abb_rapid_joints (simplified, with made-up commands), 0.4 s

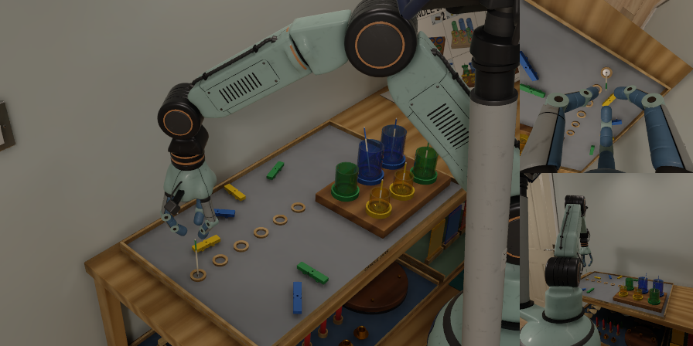R joints -32 28 88 -6 57 36, 447 285 140, 0 -1 -100, 100 0 0, 28, tips 0 -22 147, 19 11 147, -19 11 146. Torso joints 246. Base. Camera -315 882 948, 57 -58 -58, -72 -70 -1
MoveAbsJ [-32.3,28.0,87.6,-6.3,57.1,35.5], v10, fine, tool0;
g_MoveTo 27.7;
Set_thumb [0.0,-21.9,146.6];
Set_index [18.6,10.8,146.5];
Set_middle [-19.1,11.1,146.4];
Set_torso [246.0];
Set_base [0.0,0.0,0.0];

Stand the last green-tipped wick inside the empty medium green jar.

MoveAbsJ [-32.3,28.3,88.1,-6.2,56.0,35.4], v20, fine, tool0;
g_MoveTo 27.8;
Set_thumb [0.0,-22.5,146.5];
Set_index [18.7,10.9,146.5];
Set_middle [-20.0,11.9,146.6];
Set_base [-0.2,0.2,0.0];
